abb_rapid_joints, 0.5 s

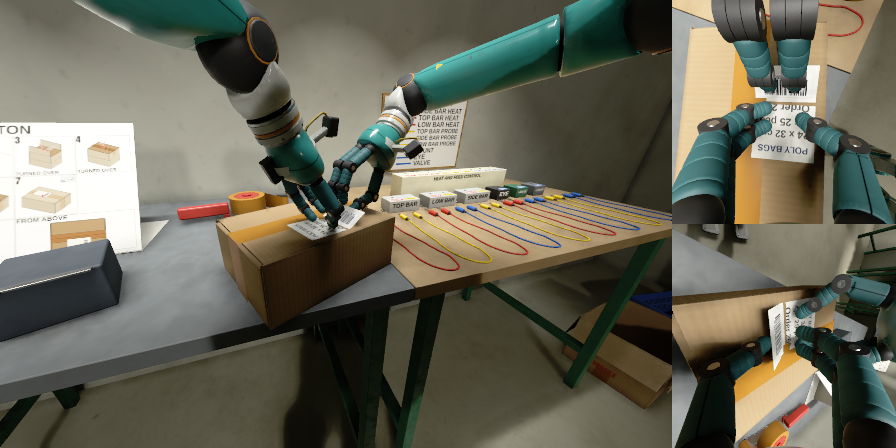R joints 66 82 -66 80 -42 71 89, 477 -325 137, -1 67 -74, -2 74 67, 26, tips 0 -22 146, 12 21 146, -12 21 147. L joints 113 4 -100 59 115 -39 70, 474 -270 125, 13 -49 -86, -99 -2 -14, 25, tips 0 21 145, 12 -21 147, -12 -21 147. Torso joints 474. Base. Head -39 23. Camera 179 -58 262, 72 -58 -39, -63 -78 0
T_ROB_R: MoveAbsJ [66.2,81.7,-65.9,80.5,-42.4,71.2,89.5], vmax, fine, tool0;
T_ROB_R: g_MoveTo 25.5;
T_ROB_R: Set_thumb [0.0,-22.0,145.9];
T_ROB_R: Set_index [11.5,20.6,146.4];
T_ROB_R: Set_middle [-11.5,20.6,146.9];
T_ROB_L: MoveAbsJ [113.1,4.3,-100.1,59.1,115.2,-39.1,69.7], vmax, fine, tool0;
T_ROB_L: g_MoveTo 25.2;
T_ROB_L: Set_thumb [0.0,21.2,145.1];
T_ROB_L: Set_index [11.5,-20.9,146.5];
T_ROB_L: Set_middle [-11.5,-21.3,146.7];
Set_torso [473.6];
Set_base [0.0,0.0,0.0];
Set_head [-39.0,22.9];

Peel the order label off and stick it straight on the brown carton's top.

T_ROB_R: MoveAbsJ [69.9,82.7,-67.6,84.5,-48.9,70.0,96.1], vmax, fine, tool0;
T_ROB_R: g_MoveTo 37.8;
T_ROB_R: Set_thumb [0.0,-28.4,144.9];
T_ROB_R: Set_index [11.5,25.7,146.4];
T_ROB_R: Set_middle [-11.5,26.1,146.9];
T_ROB_L: MoveAbsJ [112.9,4.0,-100.9,59.0,114.5,-39.0,69.8], vmax, fine, tool0;
T_ROB_L: g_MoveTo 32.3;
T_ROB_L: Set_thumb [0.0,28.2,148.1];
T_ROB_L: Set_index [11.5,-21.3,146.6];
T_ROB_L: Set_middle [-11.5,-21.5,147.1];
